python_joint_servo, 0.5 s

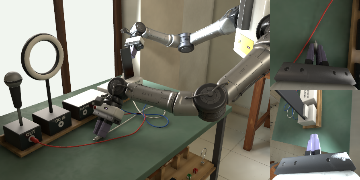R joints 48 39 -34 86 93 -79 148, 603 -221 148, 14 75 -65, 88 -40 -26, 0. L joints 51 30 -49 68 14 -85 -101, 686 382 21, 37 52 -77, 81 -58 0, 11. Torso joints 252. Base. Camera 526 1212 529, 4 -92 -38, -100 -4 0
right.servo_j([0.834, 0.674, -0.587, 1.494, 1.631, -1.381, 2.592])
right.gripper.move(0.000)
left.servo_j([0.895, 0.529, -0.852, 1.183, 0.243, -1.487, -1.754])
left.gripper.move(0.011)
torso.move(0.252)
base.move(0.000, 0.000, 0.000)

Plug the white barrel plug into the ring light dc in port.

left.servo_j([0.922, 0.583, -0.887, 1.288, 0.234, -1.538, -1.843])
left.gripper.move(0.000)
